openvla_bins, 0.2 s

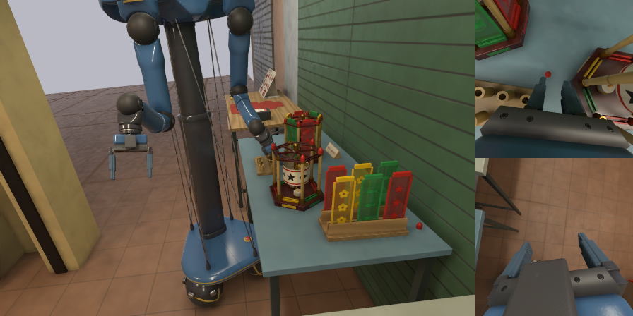R -325 52 810, 7 99 -11, -93 2 -36, 94. L 222 14 1330, 59 71 37, 5 43 -90, 32. Base. Camera 1447, -9 -90 -42

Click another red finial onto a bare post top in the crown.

128 128 128 128 128 128 255 135 141 143 126 120 119 86 128 128 128
